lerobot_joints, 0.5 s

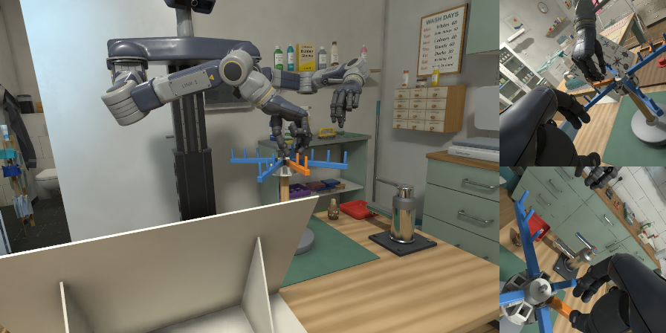R joints -2 76 -66 56 84 -63 -42, 555 156 273, 15 7 -99, 2 100 7, 16, tips 14 31 124, 23 62 125, 7 63 125, -10 40 64, -21 39 58. L joints 94 84 -86 88 135 -65 -67, 444 376 322, 22 -27 -94, -60 72 -35, 40, tips 15 -19 125, 24 -74 125, 6 -74 125, -10 -40 66, -21 -39 59. Torso joints 711. Base. Camera 1178 -178 402, -92 32 -23, 34 94 -5
{"right_j1.pos": -2.1, "right_j2.pos": 76.1, "right_j3.pos": -66.5, "right_j4.pos": 55.8, "right_j5.pos": 84.1, "right_j6.pos": -63.1, "right_j7.pos": -41.9, "right_grip.pos": 16, "right_thumb_x.pos": 14.5, "right_thumb_y.pos": 31.4, "right_thumb_z.pos": 124.1, "right_index_x.pos": 23.3, "right_index_y.pos": 61.8, "right_index_z.pos": 125.0, "right_middle_x.pos": 6.7, "right_middle_y.pos": 62.5, "right_middle_z.pos": 125.3, "right_ring_x.pos": -10.1, "right_ring_y.pos": 40.3, "right_ring_z.pos": 64.5, "right_little_x.pos": -21.5, "right_little_y.pos": 39.0, "right_little_z.pos": 58.3, "left_j1.pos": 94.0, "left_j2.pos": 83.8, "left_j3.pos": -85.6, "left_j4.pos": 87.9, "left_j5.pos": 134.6, "left_j6.pos": -65.2, "left_j7.pos": -66.9, "left_grip.pos": 41, "left_thumb_x.pos": 15.2, "left_thumb_y.pos": -19.5, "left_thumb_z.pos": 124.5, "left_index_x.pos": 23.9, "left_index_y.pos": -74.1, "left_index_z.pos": 125.3, "left_middle_x.pos": 6.5, "left_middle_y.pos": -73.9, "left_middle_z.pos": 125.0, "left_ring_x.pos": -9.8, "left_ring_y.pos": -40.1, "left_ring_z.pos": 66.2, "left_little_x.pos": -21.5, "left_little_y.pos": -39.4, "left_little_z.pos": 59.3, "t1.pos": 711.3, "forward.pos": 0.0, "left.pos": 0.0, "turn_left.pos": 0.0}

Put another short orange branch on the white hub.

{"right_j1.pos": 17.6, "right_j2.pos": 73.7, "right_j3.pos": -71.5, "right_j4.pos": 83.4, "right_j5.pos": 69.5, "right_j6.pos": -57.3, "right_j7.pos": -12.4, "right_grip.pos": 16, "right_thumb_x.pos": 14.6, "right_thumb_y.pos": 31.5, "right_thumb_z.pos": 124.1, "right_index_x.pos": 23.3, "right_index_y.pos": 61.9, "right_index_z.pos": 125.0, "right_middle_x.pos": 6.7, "right_middle_y.pos": 62.6, "right_middle_z.pos": 125.3, "right_ring_x.pos": -10.1, "right_ring_y.pos": 40.2, "right_ring_z.pos": 65.9, "right_little_x.pos": -21.5, "right_little_y.pos": 38.7, "right_little_z.pos": 59.3, "left_j1.pos": 94.0, "left_j2.pos": 83.8, "left_j3.pos": -85.6, "left_j4.pos": 87.8, "left_j5.pos": 134.7, "left_j6.pos": -65.2, "left_j7.pos": -66.9, "left_grip.pos": 41, "left_thumb_x.pos": 15.0, "left_thumb_y.pos": -19.5, "left_thumb_z.pos": 124.5, "left_index_x.pos": 24.4, "left_index_y.pos": -74.3, "left_index_z.pos": 125.3, "left_middle_x.pos": 5.7, "left_middle_y.pos": -74.2, "left_middle_z.pos": 125.7, "left_ring_x.pos": -9.8, "left_ring_y.pos": -40.4, "left_ring_z.pos": 65.6, "left_little_x.pos": -21.3, "left_little_y.pos": -39.4, "left_little_z.pos": 59.3, "t1.pos": 710.7, "forward.pos": 0.1, "left.pos": 0.1, "turn_left.pos": 0.0}
